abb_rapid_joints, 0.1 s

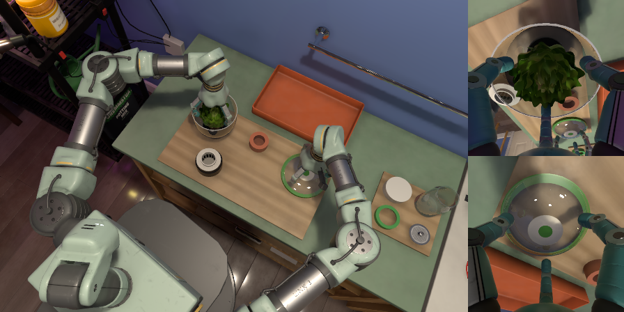R joints 91 23 -99 70 -116 98 92, 603 -150 63, 0 0 -100, -26 97 0, 99, tips 0 -58 147, 50 29 147, -49 29 147. L joints 94 36 -91 87 -123 111 36, 555 206 131, 0 0 -100, 94 35 0, 101, tips 0 60 147, 50 -29 147, -50 -29 147. Torso joints 276. Base. Camera 148 -160 1070, 31 21 -92, 62 -79 3
T_ROB_R: MoveAbsJ [90.8,23.0,-99.3,70.3,-116.1,97.8,92.1], vmax, fine, tool0;
T_ROB_R: g_MoveTo 98.7;
T_ROB_R: Set_thumb [0.0,-57.5,146.9];
T_ROB_R: Set_index [49.6,28.8,146.6];
T_ROB_R: Set_middle [-49.2,29.1,146.8];
T_ROB_L: MoveAbsJ [94.3,35.5,-91.5,87.3,-122.9,111.0,36.0], vmax, fine, tool0;
T_ROB_L: g_MoveTo 100.8;
T_ROB_L: Set_thumb [0.0,60.1,146.8];
T_ROB_L: Set_index [50.1,-28.7,146.8];
T_ROB_L: Set_middle [-49.7,-28.6,146.7];
Set_torso [275.5];
Set_base [0.0,0.0,0.0];

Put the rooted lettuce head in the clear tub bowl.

T_ROB_R: g_MoveTo 99.3;
T_ROB_R: Set_thumb [0.0,-58.2,146.8];
T_ROB_R: Set_index [49.4,28.6,147.4];
T_ROB_R: Set_middle [-49.1,29.0,146.8];
T_ROB_L: MoveAbsJ [96.6,35.4,-91.6,87.0,-122.0,112.9,34.8], vmax, fine, tool0;
T_ROB_L: g_MoveTo 101.1;
T_ROB_L: Set_thumb [0.0,60.0,146.8];
T_ROB_L: Set_index [50.3,-28.6,146.7];
T_ROB_L: Set_middle [-50.5,-28.5,146.8];
Set_base [-0.1,0.2,0.0];
